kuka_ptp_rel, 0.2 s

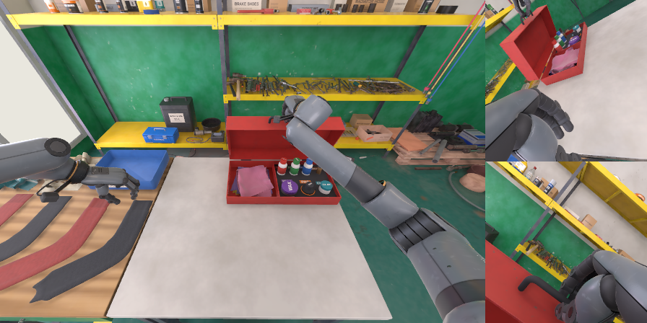R joints 46 39 -35 94 11 -60 51, 758 -166 1121, 49 1 -87, 87 0 49, 2, tips 17 39 123, 24 58 124, 6 57 124, -13 42 57. L joints 65 104 -81 109 134 -44 -59, 494 385 977, 0 0 -100, -54 84 0, 30, tips 17 -23 124, 26 -70 124, 6 -70 124, -13 -40 67. Torso joints 698. Base. Head 0 42. Camera 136 1 1460, 74 0 -67, 0 -100 0

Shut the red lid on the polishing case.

R: PTP_REL {A1 -4.58, A2 2.01, A3 -0.04, A4 5.74, A5 -4.22, A6 0.55, A7 3.21}
R: GRIP(0.0)
R: SET_thumb({thumb_x 0.2, thumb_y 1.8, thumb_z -0.1})
R: SET_ring({ring_x -0.2, ring_y 1.8, ring_z -1.5})
L: PTP_REL {A1 -0.08, A2 -0.11, A3 -0.07, A4 -0.02, A5 -0.06, A6 0.15, A7 -0.02}
L: GRIP(29.9)
SET_torso({t1 1.3})
